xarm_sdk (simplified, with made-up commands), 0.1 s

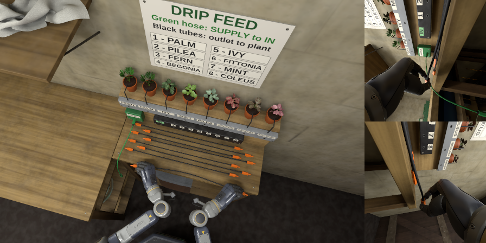R 537 -280 809, 23 -84 -50, 89 -3 46, 1, tips 15 34 124, 17 57 126, 6 44 66, -10 41 58, -21 41 53. L 535 207 809, 24 83 -50, -88 -2 -47, 2, tips 15 -35 124, 16 -59 126, 6 -44 66, -9 -40 59, -21 -40 53. Base. Camera 345 -47 1985, 36 9 -93, 25 -97 1
right.set_servo_cartesian([537.2, -280.3, 808.7, 136.9, 47.3, 53.9])
right.set_gripper_position(9)
right.move_thumb(14.9, 34.2, 124.0)
right.move_index(16.7, 56.7, 125.8)
right.move_middle(6.3, 43.8, 65.7)
right.move_ring(-9.7, 40.8, 58.0)
right.move_little(-21.5, 40.8, 53.1)
left.set_servo_cartesian([535.5, 207.4, 809.3, -136.4, 46.9, -53.8])
left.set_gripper_position(14)
left.move_thumb(15.1, -34.9, 124.1)
left.move_index(15.7, -58.7, 125.5)
left.move_middle(6.4, -44.1, 66.5)
left.move_ring(-9.4, -40.4, 59.2)
left.move_little(-21.0, -39.7, 53.1)
base.move(0.0, 0.0, 0.0)

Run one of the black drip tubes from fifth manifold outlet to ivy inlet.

right.set_servo_cartesian([529.7, -280.2, 815.4, 136.8, 47.5, 53.7])
right.set_gripper_position(2)
right.move_thumb(16.6, 49.6, 118.8)
right.move_index(18.7, 41.0, 119.9)
right.move_middle(6.3, 44.3, 63.7)
right.move_ring(-9.7, 41.1, 57.3)
right.move_little(-21.3, 41.1, 52.0)
left.set_servo_cartesian([528.4, 208.1, 816.0, -136.3, 47.0, -53.8])
left.set_gripper_position(3)
left.move_thumb(15.7, -41.8, 122.0)
left.move_index(16.4, -52.6, 123.3)
left.move_middle(6.4, -44.1, 64.4)
left.move_ring(-9.9, -40.9, 58.4)
left.move_little(-21.0, -40.6, 52.6)
